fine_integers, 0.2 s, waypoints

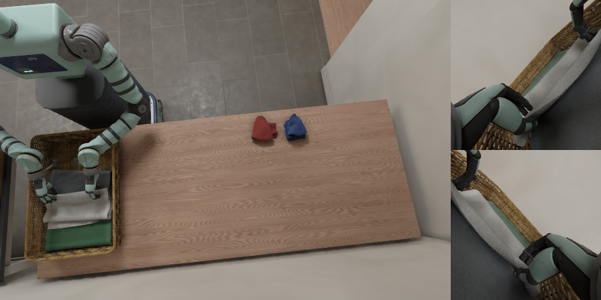R 563 -108 58, 39 3 -92, 92 7 39, 16, tips 12 25 105, 18 54 105, 3 54 105. L 563 90 59, 39 -3 -92, -92 8 -39, 15, tips 13 -26 105, 18 -53 106, 3 -53 106. Base. Camera 643 685 1186, -20 0 -98, 9 100 -1
56344,-10846,5825,19308,20768,4235,1581,1248,2521,10462,1794,5361,10501,325,5364,10538,56326,9028,5868,-19152,20968,-4234,1494,1269,-2583,10452,1751,-5341,10567,323,-5333,10554,0,0,0

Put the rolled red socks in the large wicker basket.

56120,-10824,5853,19427,20884,4091,2482,1248,1921,10462,1794,5961,10501,325,5864,10538,56101,9048,5897,-19254,21080,-4055,2273,1269,-1983,10452,1751,-5941,10567,323,-5933,10554,0,-22,-1
